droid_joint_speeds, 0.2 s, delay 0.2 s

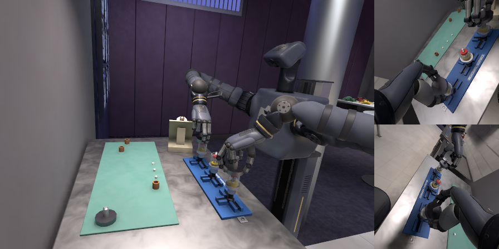R joints 114 41 -102 121 109 -48 -3, 404 -26 987, 0 0 -100, 19 98 0, 45, tips 14 16 124, 24 75 125, 6 76 125, -10 40 58, -21 40 52. L joints 132 79 -117 134 89 -62 28, 417 242 987, 0 1 -100, -87 50 0, 44, tips 15 -16 124, 24 -76 125, 5 -75 125, -10 -41 57, -22 -41 52. Torso joints 601. Base. Camera 777 749 1281, -35 -90 -27, -94 34 8

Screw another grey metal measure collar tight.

[0.31, -0.28, -0.14, 0.32, -1.04, -0.45, 2.43, 0.69, 0.000, 0.000, 0.000, 0.000, 0.000, 0.000, 0.000, 0.000, 0.000, 0.000, 0.000, 0.000, 0.000, 0.000, 0.000, -0.54, -0.20, 0.40, -0.58, 1.13, -0.28, -2.13, 0.69, -0.006, -0.002, -0.001, 0.000, 0.000, 0.000, 0.000, 0.000, 0.000, -0.005, -0.005, -0.005, 0.000, 0.000, 0.000, 0.001, 0.000, 0.000, 0.00]
